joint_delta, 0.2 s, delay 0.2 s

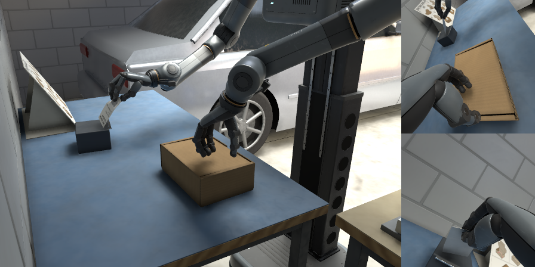R joints -3 38 -21 81 -97 -21 146, 610 -301 969, 73 3 -69, 68 -16 71, 0, tips 17 39 123, 24 50 124, 6 56 124, -13 52 121. L joints 51 64 -82 107 76 -35 -16, 497 160 924, -6 13 -99, -36 92 14, 52, tips 17 -13 123, 27 -81 124, 6 -81 125, -16 -81 121. Torso joints 829. Base. Camera 976 830 1306, -49 -79 -38, -85 53 -1

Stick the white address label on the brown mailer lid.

R444399499601570498293500t501506498i500495498m500497499r500499500 L500499500500499500501501t500499500i500499500m500500499r500500500 B500500500
